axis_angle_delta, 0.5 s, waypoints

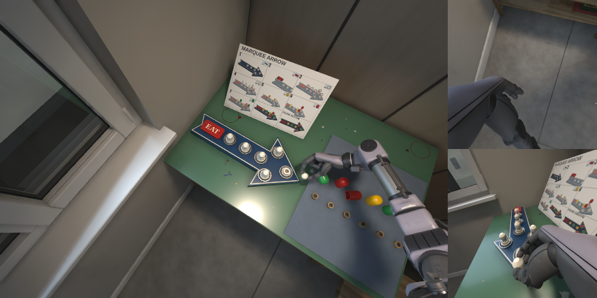R 330 -386 914, -33 66 -67, 93 35 -11, 17, tips 15 31 124, 22 64 125, 5 62 125, -12 43 56, -28 41 50. L -168 256 660, -79 -9 -61, -61 -3 79, 96, tips 15 12 123, 26 -105 124, 5 -106 125, -16 -106 122, -40 -102 103. Base. Camera 214 -15 1733, 35 -10 -93, -27 -96 0

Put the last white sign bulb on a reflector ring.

right position: 4.5 4.4 0.3; rotation: 0.89 -0.16 0.43 12.5; gripper: 0.2; thumb: 0.1 1.6 -0.5; index: -0.1 -0.9 -0.2; middle: 0.0 -0.8 -0.3; ring: 0.0 0.0 0.0; little: 0.0 0.0 0.0
left position: 0.0 0.0 0.0; rotation: -0.02 0.35 -0.94 0.2; thumb: 0.0 0.0 0.0; index: 0.0 0.0 0.0; middle: 0.0 0.0 0.0
base: 0.0 0.0 0.0
